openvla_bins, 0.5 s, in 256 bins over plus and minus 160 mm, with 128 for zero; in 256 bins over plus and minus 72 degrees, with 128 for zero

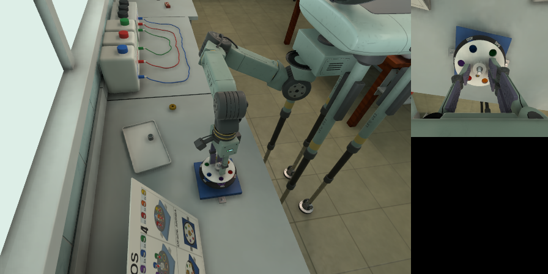R 44 87 777, -6 67 74, -36 -71 61, 38. Base. Camera 1541, 6 -66 -75

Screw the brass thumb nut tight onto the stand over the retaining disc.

114 72 115 129 118 118 80 128 128 128
